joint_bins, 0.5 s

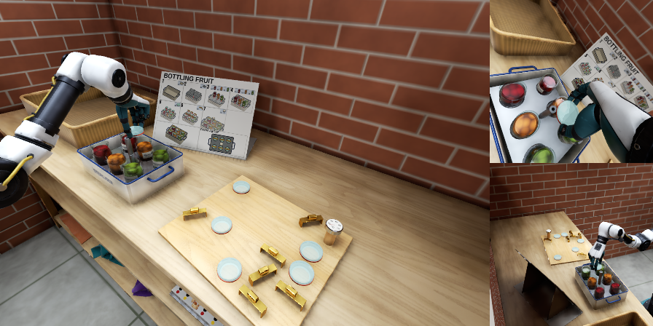R joints 63 12 69 21 -92 -16, 683 -303 171, -1 1 -100, 97 26 -1, 49, tips 16 14 125, 23 79 125, 6 78 125, -10 43 56, -22 42 50. Torso joints 278. Base. Camera 112 -816 525, 80 20 -56, 27 -96 4

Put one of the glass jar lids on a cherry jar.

159 94 54 92 175 139 92 128 128 128 128 128 128 128 128 128 128 128 128 128 128 128 128 128 128 128
